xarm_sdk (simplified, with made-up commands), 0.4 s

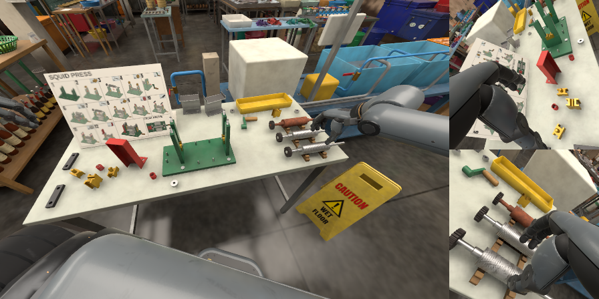R 613 -237 913, 0 0 -100, 90 44 0, 58, tips 16 9 123, 27 83 125, 6 84 125, -16 84 121. L 250 628 1054, 0 0 -100, -82 57 0, 96, tips 17 13 122, 29 -106 123, 6 -107 125, -18 -107 121. Base. Head 14 50. Camera 125 19 1312, 62 16 -77, 25 -97 0
right.set_servo_cartesian([613.1, -236.9, 912.6, -179.9, 0.0, 116.0])
right.set_gripper_position(513)
right.move_thumb(16.2, 9.3, 123.3)
right.move_index(26.9, 83.5, 124.6)
right.move_middle(5.6, 83.9, 124.6)
right.move_ring(-15.9, 84.2, 121.1)
left.set_servo_cartesian([250.4, 627.6, 1054.2, 179.9, 0.0, -125.1])
left.set_gripper_position(850)
left.move_thumb(16.9, 12.7, 121.9)
left.move_index(29.1, -106.0, 123.5)
left.move_middle(5.6, -106.9, 124.6)
left.move_ring(-18.0, -107.0, 121.0)
base.move(0.0, 0.0, 0.0)
head.move(14.3, 50.2)

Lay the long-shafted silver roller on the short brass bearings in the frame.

right.set_servo_cartesian([611.7, -236.5, 865.1, -179.9, -0.1, 116.0])
right.set_gripper_position(515)
right.move_thumb(16.3, 9.1, 123.3)
right.move_index(26.8, 83.7, 124.6)
right.move_middle(5.6, 83.6, 124.6)
right.move_ring(-15.9, 84.4, 121.1)
